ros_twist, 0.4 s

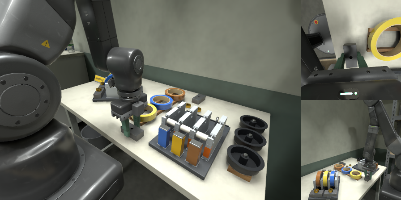R 303 -39 22, 0 0 -100, 99 -11 0, 36. Base. Camera 21 -290 331, 75 47 -46, 54 -84 1

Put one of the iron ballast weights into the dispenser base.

twist: {linear: {x: 0.007, y: -0.013, z: 0.149}, angular: {x: 0.00, y: 0.00, z: 0.00}}
gripper: {position: 0.000}
cmd_vel: {linear: {x: 0.000, y: 0.000}, angular: {z: 0.000}}
